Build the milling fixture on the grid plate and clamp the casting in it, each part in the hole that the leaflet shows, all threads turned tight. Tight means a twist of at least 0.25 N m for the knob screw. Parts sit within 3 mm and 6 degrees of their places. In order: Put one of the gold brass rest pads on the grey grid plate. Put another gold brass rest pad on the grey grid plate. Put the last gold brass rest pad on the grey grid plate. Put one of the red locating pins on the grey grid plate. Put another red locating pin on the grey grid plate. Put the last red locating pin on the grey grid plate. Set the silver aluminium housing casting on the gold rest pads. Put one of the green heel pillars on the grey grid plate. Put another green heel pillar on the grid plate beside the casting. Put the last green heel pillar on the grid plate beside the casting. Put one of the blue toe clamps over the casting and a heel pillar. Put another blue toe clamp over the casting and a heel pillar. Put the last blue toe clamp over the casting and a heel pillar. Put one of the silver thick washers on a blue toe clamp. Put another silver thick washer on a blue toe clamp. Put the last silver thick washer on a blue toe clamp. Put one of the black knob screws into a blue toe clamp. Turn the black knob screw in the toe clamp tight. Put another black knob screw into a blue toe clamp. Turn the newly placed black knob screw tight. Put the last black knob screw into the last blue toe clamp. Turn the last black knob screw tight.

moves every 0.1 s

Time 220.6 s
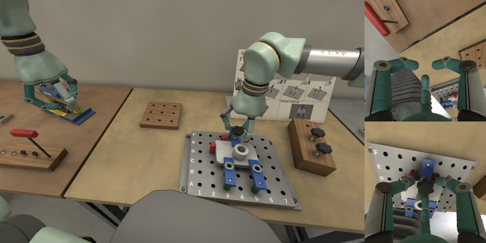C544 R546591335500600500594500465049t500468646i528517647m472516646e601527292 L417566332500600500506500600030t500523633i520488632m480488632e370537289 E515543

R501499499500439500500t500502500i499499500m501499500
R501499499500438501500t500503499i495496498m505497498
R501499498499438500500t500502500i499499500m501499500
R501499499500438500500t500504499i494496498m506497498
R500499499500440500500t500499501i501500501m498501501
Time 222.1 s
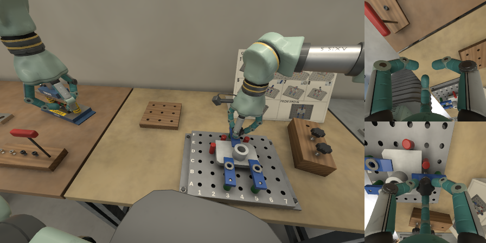C544 R546591335500600500562500579031t500477646i521511647m479513646e600524291 L417566332500600500506500600030t500523633i520488632m480488632e370537289 E515543

R501499498501560500500i483492492
R501498498501562500500t500511495
R501498498500562500500m514491493
R501498498500562500500t500513494i481490490m516490491
R501498498501562500500i482491491m516490492
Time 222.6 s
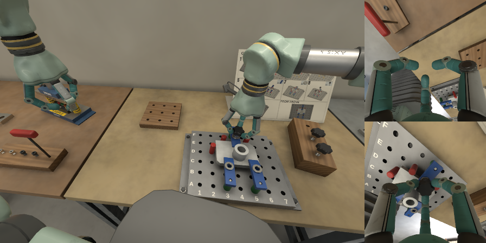C544 R546591335500600500600500493031t500477646i521511646m479512646e601527291 L417566332500600500506500600030t500523633i520488632m480488632e370537289 E515543

R500498498501562500500t500515493i479490489m518489490
R500498498501562500500t500513494i481491490m516490492
R500498498500562500500
R500498498500562500500t500515493i478489488m518488490
R500498498500562500500t500518492i475488486m521487488
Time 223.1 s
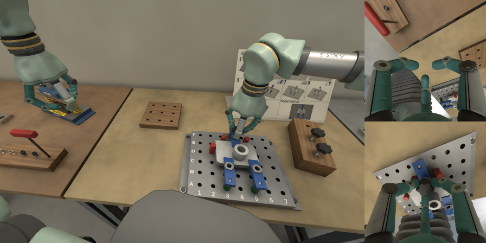C544 R546591335500600500548500412031t500477646i521511646m480512646e602530292 L417566332500600500506500600030t500523633i520488632m480488632e370537288 E515543

R500498498500561500500t500519491i474488485m522486487
R500498498500561500500e500513504
R500498498501562500500
R500498498501562500500
R500498498500562500500
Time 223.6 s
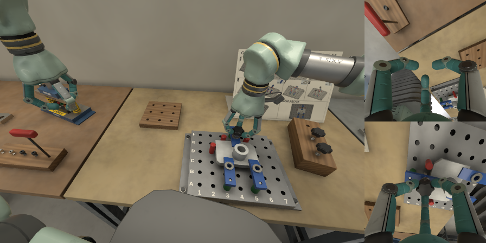C544 R546591335500600500453500412030t500477646i520511646m479511646e603535293 L417566332500600500506500600030t500523633i520488632m480488632e370537288 E515543

R499498498500562500500
R499498498500562500500
R499498498500561500500
R500498499500561500500
R500498499500562500500
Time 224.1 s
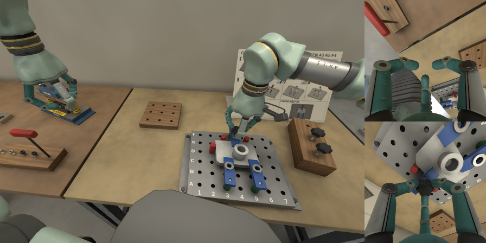C544 R546591335500600500400500490030t500477646i520511646m479511646e603540294 L417566332500600500506500600030t500523633i520488632m480488632e370537289 E515543

R499498499501562500500
R500498499501561500500
R500498499500555500500t500517492i478489488m521489489
R500498499500546500500t500519491i476487486m523487487
R500498499500529500500t500514494i482491491m516491492
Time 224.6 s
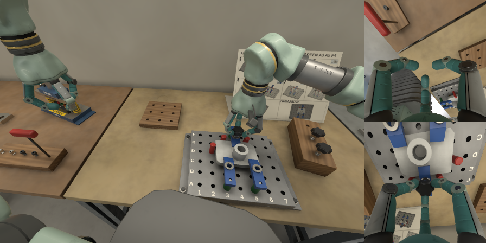C544 R546591335500600500432500573030t500477646i520511646m479511646e603545296 L417566332500600500506500600030t500523633i520488632m480488632e370537289 E515543

Rt500515493i480490490m518490491
Rt500517492i478489488m521488489
Rt500520491i475487486m524487487
hold
Rt500515493i481490490m518490491
Rt500505498i493496497m506496497
R500498499500496500500t500499500i501500500m499500500
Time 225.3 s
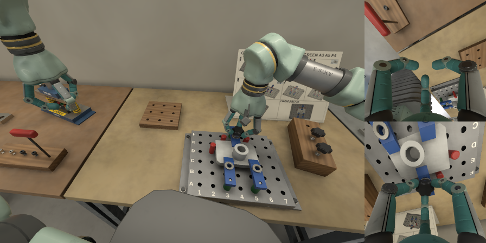C544 R546591335500600500440500580031t500476646i520511646m479511646e602546296 L417566332500600500506500600030t500523633i520488632m480488632e370537289 E515543

R500498499500484500500t500498500i502501500m498501500
R500498498500469500500t500497500i503502500m498502500
R501499498500454500500t500497500i504502500m497503500
R501499498500445500500t500494500i506504500m495505500e500492499
R501499499500440500500m495504500
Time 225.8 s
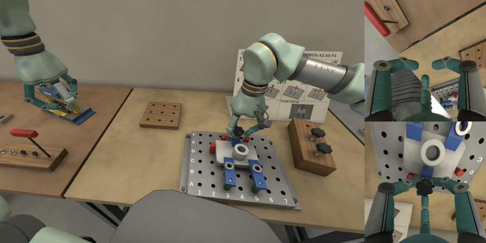C544 R546591335500600500405500530044t500470647i525514646m473515646e603543295 L417566332500600500506500600030t500523633i520488632m480488632e370537289 E515543

R501499499500438500500m498502500
R501499499500438500500i502501500
R501499498500438500500
R501498499500438500500
R501499499499438500500
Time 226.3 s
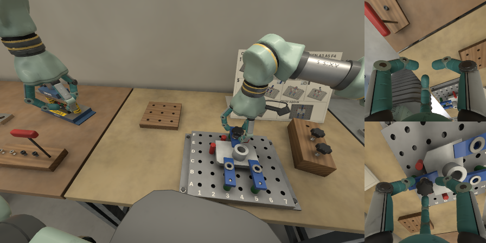C544 R546592335500600500423501436049t500468646i528516646m472516646e603537294 L417566332500600500506500600030t500523633i520488632m480488632e370537289 E515543

R501499499499438500500
R500499498499439500500
R500498498500439501500
R500499499500438501500
R501499499500438501500
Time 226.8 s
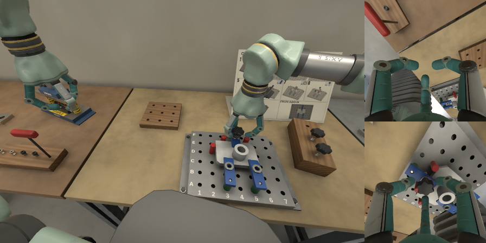C544 R546592335500600500512500401049t500468646i528516646m472516646e602532293 L417566332500600500506500600030t500523633i520488632m480488632e370537289 E515543

R501499499500438500500
R501498499500438500500
R501498498500438500500
R501499498500438500500
R501499499500438500500
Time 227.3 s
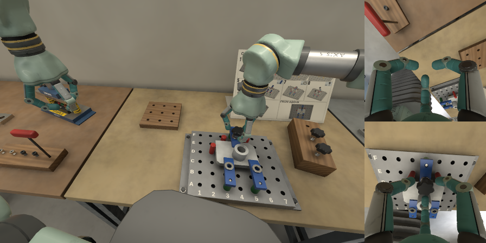C544 R546592335500600500590500456049t500468646i528516646m472516646e602528292 L417566332500600500506500600030t500523633i520488632m480488632e370537289 E515543

R501499499500438500500
R501499499499439500500t500502500i498499500m502499500
R501499499499439500500t500504499i495497499m504498499
R500498499500438501500t500502500i499499500m501499500
R500499499500438501500t500505499i494497499m505497499
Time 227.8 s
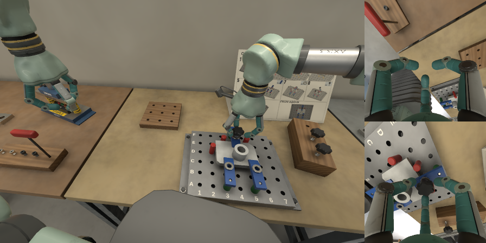C544 R546592335500600500591500542043t500470646i525514646m474515646e601525291 L417566332500600500506500600030t500523633i520488632m480488632e370537289 E515543

R501499498500439500500t500499501i501501501m499500501
R501499498500445500500
R501498498500454500500t500502501i498499501m502499501
R500498499500472500500t500505500i496498500
R500499499t500506500i495497500m504498500
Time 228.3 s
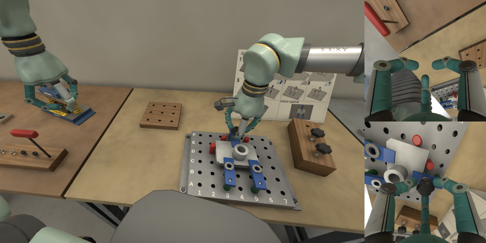C544 R546591335500600500532500595036t500474647i522513647m477513647e600523291 L417566332500600500506500600030t500523633i520488632m480488632e370537289 E515543

R500499499500499500500t500506500i495497500m504498500
R501499498500505500500t500502500i499499500m502499500
R501499498500517500500t500509496i488493494m512493495
R501500499500531500500t500517491i478487487m522487488
R501500499500546500500t500518491i476487486m522486487
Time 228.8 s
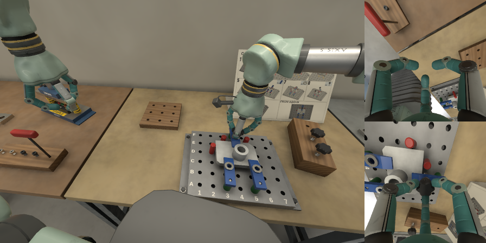C544 R546592335500600500555500584030t500477646i521511646m480512646e600523291 L417566332500600500506500600030t500523633i520488632m480488632e370537289 E515543

R501499499500555500500t500516493i478489488m520487489e501509503
R501498499501560500500t500516493i478489488m520487489
R501498498501562500500t500517492i477489487
R501498498501562500500
R501499498500562500500
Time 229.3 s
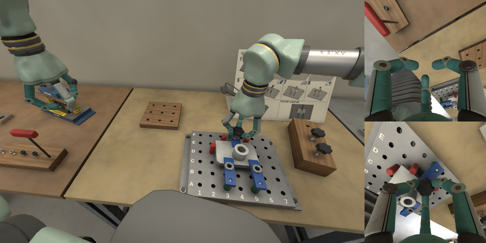C544 R546592335500600500600500503030t500478646i520511646m480512646e601526291 L417566332500600500506500600030t500523633i520488632m480488632e370537289 E515543

R501498498500562500500
R501498498500562500500
R501498498501562500500
R500498498501562500500
R500498498501562500500
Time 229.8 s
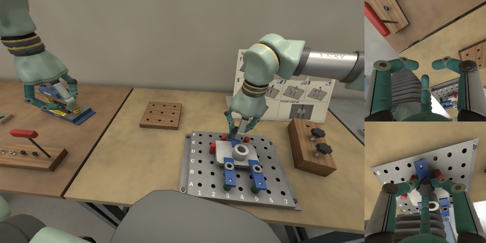C544 R546592335500600500565500424030t500478646i520511646m480512646e602529292 L417566332500600500506500600030t500523633i520488632m480488632e370537288 E515543

R500498498500562500500
R500498498500562500500
R500498498500561500500
R500498498500561500500e500513504
R500498498500562500500
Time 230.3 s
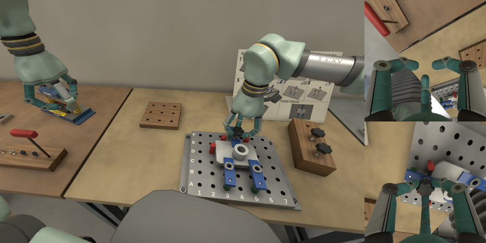C544 R546592335500600500463500407030t500477646i520511646m480512646e603533293 L417566332500600500506500600030t500523633i520488632m480488632e370537288 E515543

R499498498500562500500
R499498498500562499500
R499498498500561499500i476490487m520486488
R499498498501562500500
R499498498501562500500
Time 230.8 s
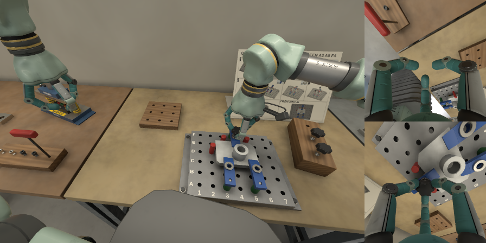C544 R546592335500600500404500471030t500477646i520511646m479511646e603538294 L417566332500600500506500600030t500523633i520488632m480488632e370537289 E515543

R499498498501562500500
R499498499500561500500
R499498499500560500500
R500498499500555500500m522487488
R500498499501546500500
